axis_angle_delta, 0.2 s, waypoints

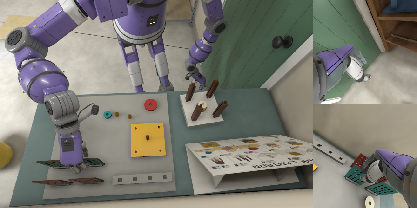R 478 -455 938, 5 -2 -100, 93 -37 6, 16, tips 15 31 124, 24 63 126, 6 63 126, -10 40 66. L 168 302 471, -5 -6 -100, -64 -77 8, 40, tips 15 -19 124, 21 -74 125, 4 -74 125, -12 -75 122. Base. Camera 682 -299 1572, -41 22 -89, 43 90 2

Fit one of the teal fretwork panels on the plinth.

right position: 0.0 0.0 0.0; rotation: 0.07 0.89 0.44 0.3; gripper: 0.6; thumb: 0.0 0.5 0.0; index: 0.0 -0.6 0.0; middle: 0.0 -0.6 0.0; ring: 0.0 0.0 0.0
left position: 0.0 0.0 0.1; rotation: -0.09 -0.20 -0.98 0.5; gripper: 4.0; thumb: 0.0 0.0 0.0; middle: 0.0 0.0 0.0; ring: 0.0 0.0 0.0
base: -0.1 0.0 -0.1
